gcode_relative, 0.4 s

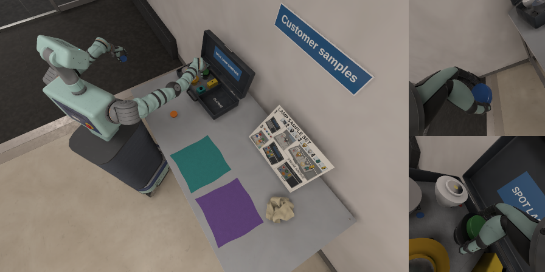R 715 -285 73, 1 -1 -100, 100 -7 1, 66, tips 12 -1 105, 18 79 107, 4 78 106. L 479 252 172, 0 0 -100, -100 -1 0, 44, tips 12 -11 104, 18 -67 105, 3 -69 105. Base. Camera -217 -814 1207, 37 22 -90, 48 -88 -2

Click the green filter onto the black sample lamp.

T1 G91 G1 X-0.3 Y-0.1 Z0.1 A0.0 B0.0 C0.0 S69.1
T1 M100 (thumb) -1.1 -17.1 -1.6
T1 M100 (index) 0.8 9.5 -1.0
T1 M100 (middle) -0.3 9.3 0.2
T2 G91 G1 X0.0 Y0.0 Z0.0 A0.0 B0.0 C0.0 S29.4
